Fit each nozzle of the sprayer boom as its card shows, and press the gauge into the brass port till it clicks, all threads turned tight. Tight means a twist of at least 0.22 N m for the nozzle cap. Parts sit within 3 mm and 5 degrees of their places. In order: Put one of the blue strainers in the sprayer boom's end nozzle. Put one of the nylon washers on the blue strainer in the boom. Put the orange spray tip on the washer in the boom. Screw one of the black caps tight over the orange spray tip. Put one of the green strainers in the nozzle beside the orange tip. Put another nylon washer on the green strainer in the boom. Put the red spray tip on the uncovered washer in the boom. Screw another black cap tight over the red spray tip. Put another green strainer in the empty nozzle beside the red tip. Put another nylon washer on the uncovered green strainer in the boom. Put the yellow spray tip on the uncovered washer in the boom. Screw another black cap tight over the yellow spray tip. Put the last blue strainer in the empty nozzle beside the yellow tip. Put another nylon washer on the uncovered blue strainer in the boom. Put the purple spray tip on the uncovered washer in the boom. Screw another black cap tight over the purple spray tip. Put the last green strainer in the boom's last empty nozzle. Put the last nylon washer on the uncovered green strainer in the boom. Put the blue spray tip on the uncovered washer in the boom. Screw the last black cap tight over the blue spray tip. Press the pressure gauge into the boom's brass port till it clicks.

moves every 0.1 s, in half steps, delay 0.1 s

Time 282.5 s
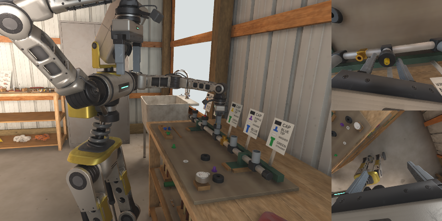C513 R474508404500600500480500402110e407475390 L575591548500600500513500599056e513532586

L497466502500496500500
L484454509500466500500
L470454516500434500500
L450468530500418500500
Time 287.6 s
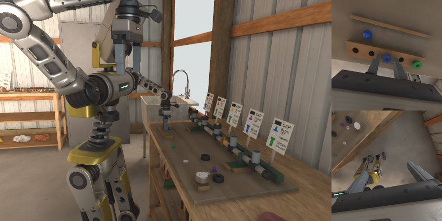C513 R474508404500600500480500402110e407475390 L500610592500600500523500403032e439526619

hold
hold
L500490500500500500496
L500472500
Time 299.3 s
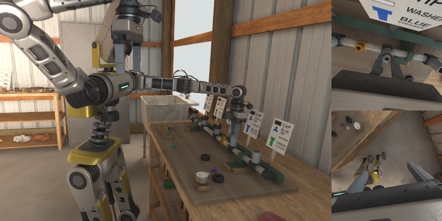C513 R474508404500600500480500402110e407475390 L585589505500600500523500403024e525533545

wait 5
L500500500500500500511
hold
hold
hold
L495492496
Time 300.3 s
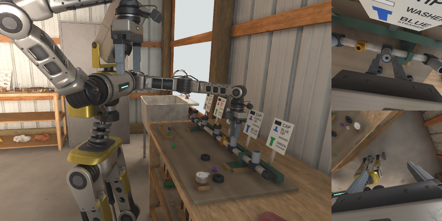C513 R474508404500600500480500402110e407475390 L585589505500600500523500403035e525533545

L490478490
L476474473e502480506
L455488446
L439504428
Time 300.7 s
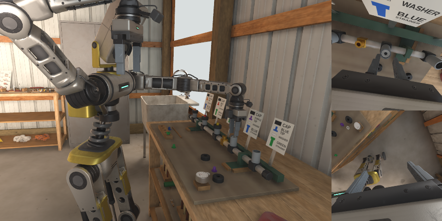C513 R474508404500600500480500402110e407474390 L582585501500600500523500403035e525530546

L433518420
L433528420
L436538423
L439552428
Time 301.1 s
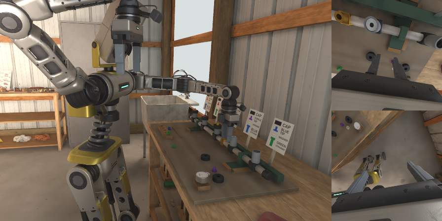C513 R474508404500600500480500402110e407474390 L567590484500600500523500403035e525534541

L445564436e494530465
L458570451e494528467
L475566471
L488554486
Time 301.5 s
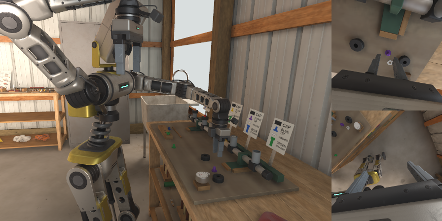C513 R474508404500600500480500402110e407475390 L557604471500600500523500403035e524540535

L497534495
L500516500
hold
hold
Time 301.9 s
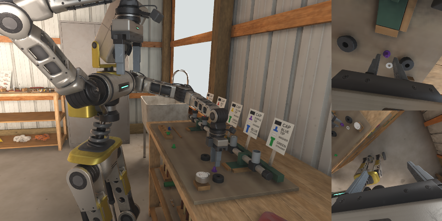C513 R474508404500600500480500402110e407475390 L556610471500600500523500403035e523543534

L500500500
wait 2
L500514500
L500526500
L500528500
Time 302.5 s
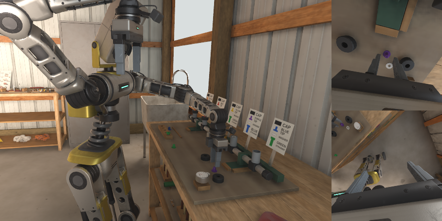C513 R474508404500600500480500402110e407475390 L556612471500600500524500403035e523545533

L500522500
L500516500
L502508499
hold
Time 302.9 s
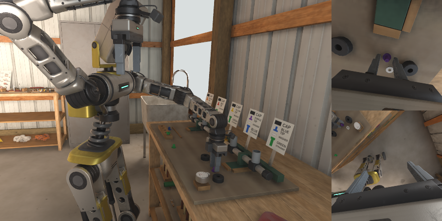C513 R474508404500600500480500402110e407475390 L556616471500600500523500403035e522546533

hold
hold
L498500501500500500475
hold
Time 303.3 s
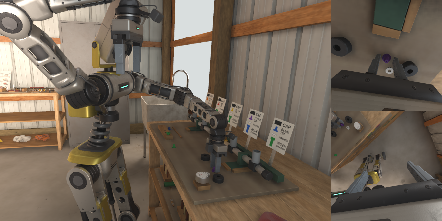C513 R474508404500600500480500402110e407475390 L556616470500600500523500403020e522546533

L500500500
hold
L500492500
L500474500500500500496
L505450504
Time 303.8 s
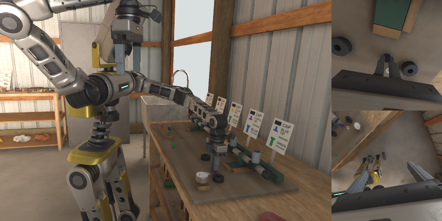C513 R474508404500600500480500402110e407475390 L556615471500600500523500403013e522545533

L510430510
L517418520e511454522
L528414532e511450522
L537420545
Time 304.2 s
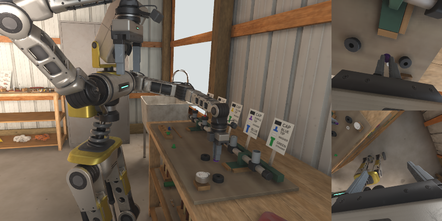C513 R474508404500600500480500402110e407475390 L559600474500600500523500403013e524536538

L547430555
L552440563
L556448565
L560458568
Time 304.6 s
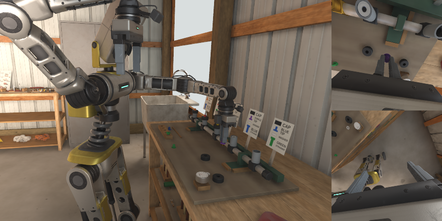C513 R474508404500600500480500402110e407474390 L569585486500600500523500403013e525530544

L564466572
L559478569
L551492562
L536506543
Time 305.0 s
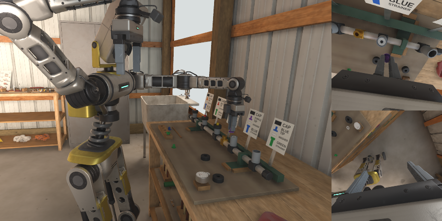C513 R474508404500600500480500402110e407474390 L582579500500600500523500403013e525528545

L519516520
L507520507
L501514502
L500506500
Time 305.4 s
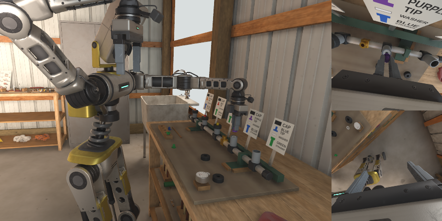C513 R474508404500600500480500402110e407474390 L585582505500600500523500403013e525529545

hold
hold
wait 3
L500512500
L499526498e502508499
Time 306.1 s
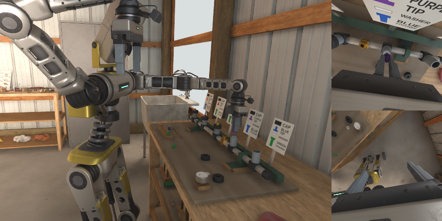C513 R474508404500600500480500402110e407474390 L585582505500600500523500403013e525530545

L500530500e500508500
L500524500
L500514500
L500508500
